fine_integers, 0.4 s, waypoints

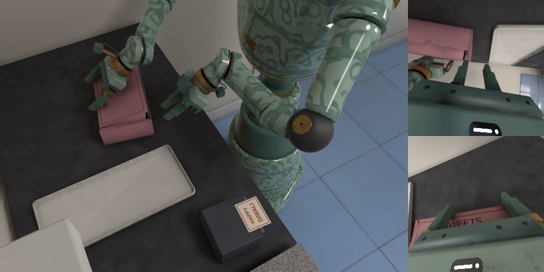R 615 -130 77, 79 -14 -60, -17 -99 0, 110. L 446 76 125, 76 -17 -63, 25 97 4, 34. Base. Camera 640 691 880, -26 -53 -81, -90 44 0
61518,-13018,7722,27304,-2296,13680,10951,44593,7611,12464,3082,22311,-858,3434,0,0,0

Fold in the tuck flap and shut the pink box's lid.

61363,-13008,7398,26108,-2125,15772,10951,40914,17877,12267,7304,20762,302,3434,-3,-11,3
